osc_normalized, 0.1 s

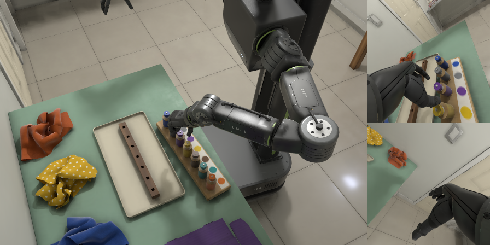R 494 -281 247, 0 0 -100, 100 0 0, 81, tips 13 -10 103, 18 89 104, 3 90 105, -11 90 102, -24 88 86. L 402 240 118, 0 0 -100, -69 72 0, 30, tips 13 -9 104, 13 -69 105, 5 -36 59, -8 -34 51, -18 -33 47. Base. Camera 594 910 1065, -18 -58 -79, -96 29 0

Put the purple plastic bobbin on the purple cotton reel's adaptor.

[0.000, 0.000, 0.000, 0.000, 0.000, 0.000, -1.00, 0.000, 0.000, 0.000, 0.000, 0.000, 0.000, 0.000, 0.000, 0.000, 0.000, 0.000, 0.000, 0.000, 0.000, 0.000, 0.005, 0.093, 0.074, 0.000, 0.000, 0.000, 0.19, 0.000, 0.000, 0.000, 0.000, 0.000, 0.000, 0.000, 0.000, 0.000, 0.000, 0.000, 0.000, 0.000, 0.000, 0.000, 0.000, 0.000, 0.000]
